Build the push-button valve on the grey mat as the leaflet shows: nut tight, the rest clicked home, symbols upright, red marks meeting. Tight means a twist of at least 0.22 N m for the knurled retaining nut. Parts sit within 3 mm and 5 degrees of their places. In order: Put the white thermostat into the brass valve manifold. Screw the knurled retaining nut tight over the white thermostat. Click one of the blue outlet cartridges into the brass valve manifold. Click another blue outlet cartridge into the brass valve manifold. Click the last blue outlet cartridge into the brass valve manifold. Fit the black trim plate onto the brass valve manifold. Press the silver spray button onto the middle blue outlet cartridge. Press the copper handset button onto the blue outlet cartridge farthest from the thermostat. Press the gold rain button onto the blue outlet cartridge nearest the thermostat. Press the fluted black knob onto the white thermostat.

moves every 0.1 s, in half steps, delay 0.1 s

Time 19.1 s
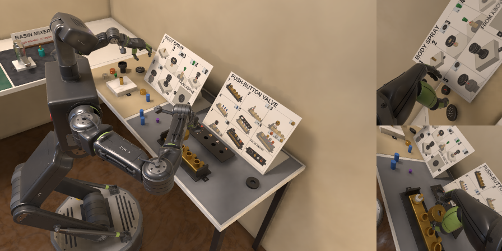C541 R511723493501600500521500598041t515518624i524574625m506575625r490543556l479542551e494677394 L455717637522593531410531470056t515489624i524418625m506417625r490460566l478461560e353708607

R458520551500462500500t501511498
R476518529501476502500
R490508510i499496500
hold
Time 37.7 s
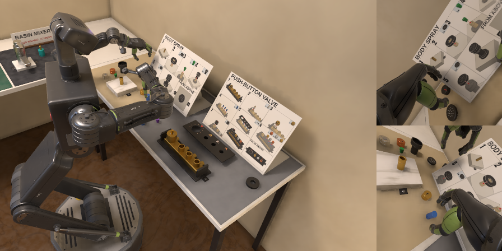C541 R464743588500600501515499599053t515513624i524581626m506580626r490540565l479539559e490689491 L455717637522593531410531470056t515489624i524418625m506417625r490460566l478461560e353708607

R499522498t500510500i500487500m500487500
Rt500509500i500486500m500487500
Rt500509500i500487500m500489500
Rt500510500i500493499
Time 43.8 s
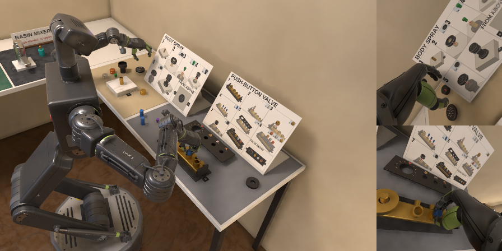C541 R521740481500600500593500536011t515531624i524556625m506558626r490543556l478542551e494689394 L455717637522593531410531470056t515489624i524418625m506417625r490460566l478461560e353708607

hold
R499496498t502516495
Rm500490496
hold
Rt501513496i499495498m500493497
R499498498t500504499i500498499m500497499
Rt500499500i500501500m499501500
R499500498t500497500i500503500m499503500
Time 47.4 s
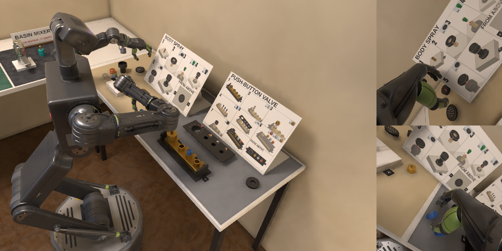C541 R460745553500600501572499569040t515519624i524574625m506574625r490540566l479540559e496698480 L455717637522593531410531470056t515489624i524418625m506417625r490460566l478461560e353708607

R499520496t500511500i500488500m500488500e496518498
R501508497t500510500i500495500m500495500
Rt500503500i500495500m500495500
Rt500503500i500496500m500496500
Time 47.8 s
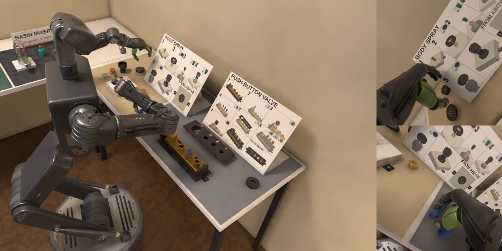C541 R460748553500600501572499569018t515531624i524564625m506564625r490540566l479540559e496700479 L455717637522593531410531470056t515489624i524418625m506417625r490460566l478461560e353708607

Rt501502499i499498499m500498499
R499490498t502514496i499494498m500494497r500500498l500500499
R498478497t503523491i498490496m500490495r500500497l500500497
R498462497t502524491i498488496m500489495
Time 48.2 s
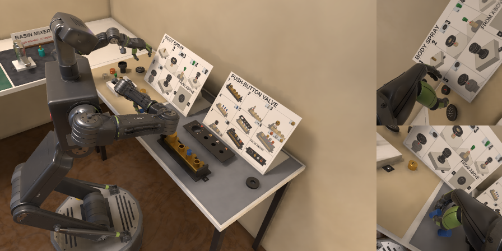C541 R460746553500600501572499569013t515533624i524561625m506561624r490540565l479540559e496700479 L455717637522593531410531470056t515489624i524418625m506417625r490460566l478461560e353708607

R499456498i498487496r500500497
R501470497t502521492r500500497l501501498
R501488497t502520493i498489496l501501498
Rt502518493i498490496m499491496r500500497l501501498
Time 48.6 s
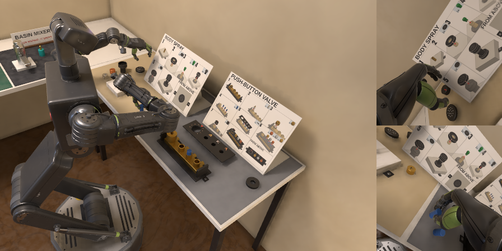C541 R460740553500600501572499569011t515534624i524560625m506560624r490540561l479540555e496697480 L455717637522593531410531470056t515489624i524418625m506417625r490460566l478461560e353708607

R499498498t502516494i498491497m499492497l500500498
R499494496t501514495i498492497m500493497r500501497l500500498
R506472488500504500500i498493498l500500498e508476497
R519448475500508500500t501513496m500494498l500501498e516438491
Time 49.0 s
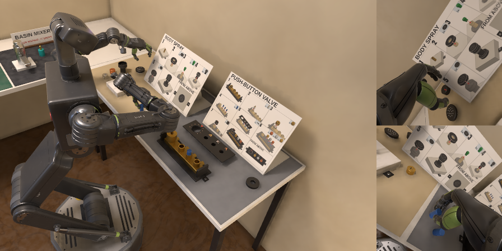C541 R460739553500600501573499569012t515534624i524560625m506560624r491541558l479541553e496697480 L455717637522593531410531470056t515489624i524418625m506417625r490460566l478461560e353708607

R538436449500510500500r499501498e532412461
R554436426500514500500e537428433 Le502504499
R566444413500516500500e537456413
R572458407498516501500r500502499e532452398
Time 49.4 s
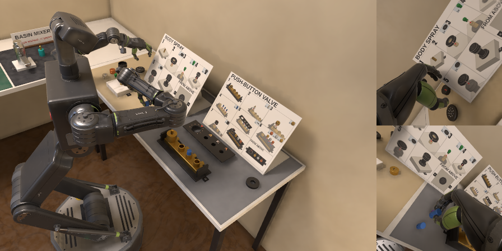C541 R470726541501600501579499562012t515534624i524561625m506560625r490542556l478542551e503682471 L455717637522593531410531470056t515489624i524418625m506417625r490460566l478461560e353707607

R573464406498514501500e523452389
R572472404498514501500t501512496e514472383
R572478404500516500500
R574482403500516500500
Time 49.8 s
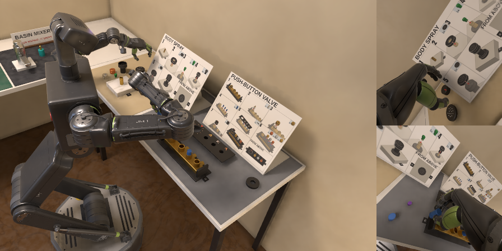C541 R487719521500600501585499552012t515534624i524561625m506560625r490543556l478542551e508674446 L455717637522593531410531470056t515489624i524418625m506417625r490460566l478461560e353708607

R576486402500516500500
R574492400498516501500
R573498401497514499500
R573504401499514498500
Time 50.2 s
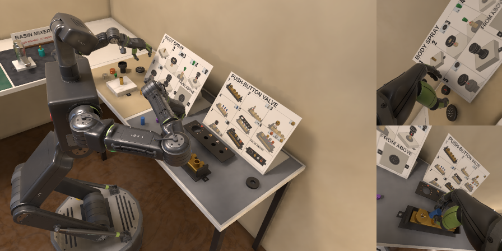C541 R504717500500600501591500542012t515534624i524561625m506560625r490543556l478542551e506675418 L455717637522593531410531470056t515489624i524418625m506417625r490460566l478461560e353708607

R574512403500516500500
R574522403500516500500
R570538408500516500500
R561550419500514500500
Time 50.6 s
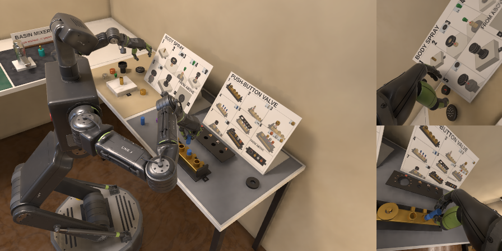C541 R521721479500600501595500531012t515534624i524561625m506560625r490543556l478542551e495679396 L455717637522593531410531470056t515489624i524418625m506417625r490460566l478461560e353708607

R542556444499512498500
R521554471499510498500
R508532490
hold
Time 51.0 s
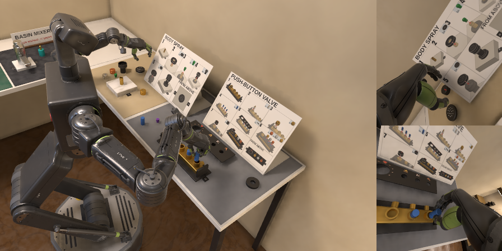C541 R529733469500600500597500523012t515534624i524561625m506560625r490543556l478542551e489685387 L455717637522593531410531470056t515489624i524418625m506417625r490460566l478461560e353708607

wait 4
R500500500
hold
R500498500
hold
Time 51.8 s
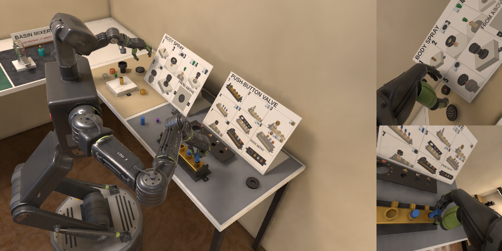C541 R529733469500600500597500523012t515534624i524561625m506560625r490543556l478542551e489685387 L455717637522593531410531470056t515489624i524418625m506417625r490460566l478461560e353708607

hold
R500500500t501516495i499491497m500493497
R500504500t502524491i498487495m500489495
R500510500t502525490i498486495
R500514500t502526489i497485494m499487494
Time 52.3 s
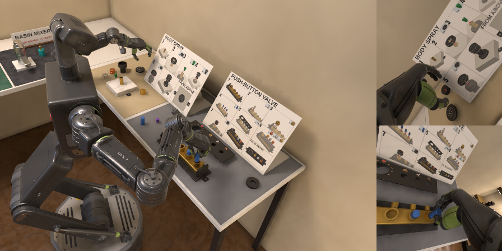C541 R529733469500600500597500523011t514534624i524560625m506560625r490543556l478542551e489685388 L455717637522593531410531470056t515489624i524418625m506417625r490460566l478461560e353708607

R499518498
R499524498t503525490e500500500
R499526498
R499526498t504524490i497487495
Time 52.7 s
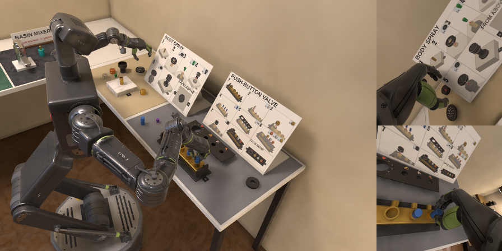C541 R529738470500600500597500523010t513535623i525559625m505560625r490543556l478542551e489686388 L455717637522593531410531470056t515489624i524418625m506417625r490460566l478461560e353708607

R499526498
R501528497t504523491i497488496m501488495
R501522497
hold
